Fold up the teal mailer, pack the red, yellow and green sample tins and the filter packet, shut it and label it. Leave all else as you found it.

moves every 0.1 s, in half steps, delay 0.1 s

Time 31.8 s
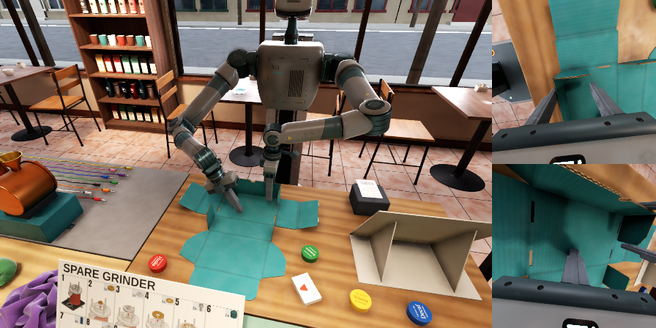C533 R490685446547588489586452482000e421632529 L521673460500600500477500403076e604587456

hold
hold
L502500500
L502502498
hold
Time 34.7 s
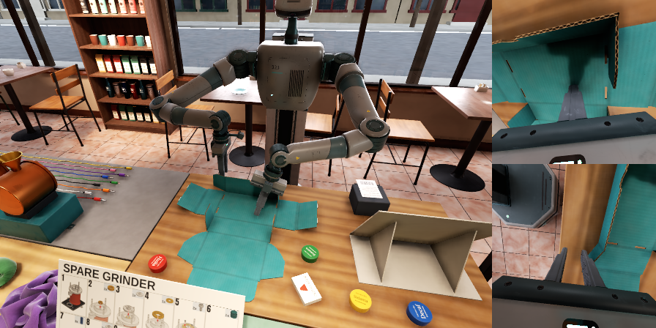C533 R468675495500600500477500403033e400613543 L506685442471595489593526475000e609607460

R477498443
R497498452498500500515
R519498460
R536498464498500500521
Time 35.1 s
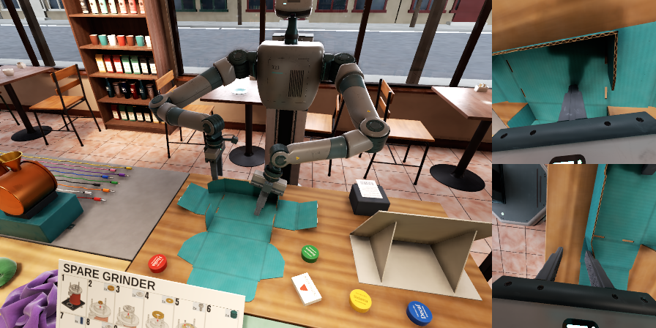C533 R464675486500600500477500403053e400611542 L506685442471595490593526475000e609607460

R548498466
R553498467500500500507
R556498475
R560500482
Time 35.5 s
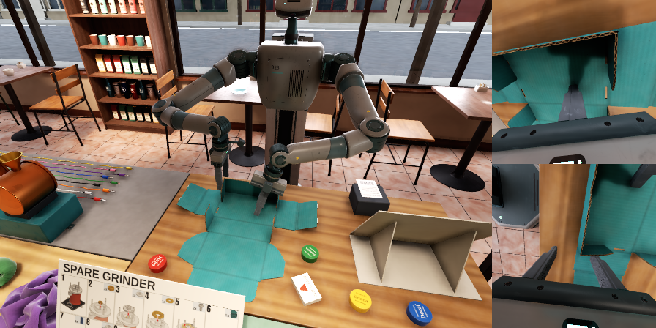C533 R472675480500600500476500403080e405613534 L506685442471595489593526475000e608607460

R555498491
R548498495500498500488
R537498493
R524500489500500500460
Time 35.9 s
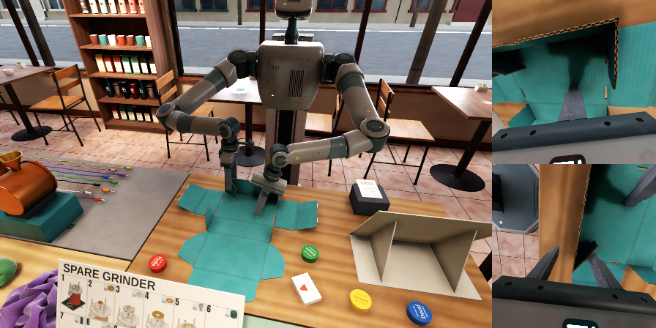C533 R481675478500600500477500403068e411616527 L506685442471595490593526475000e608607460

R511500492500500500460
R506500497500500500461
R502500500
hold
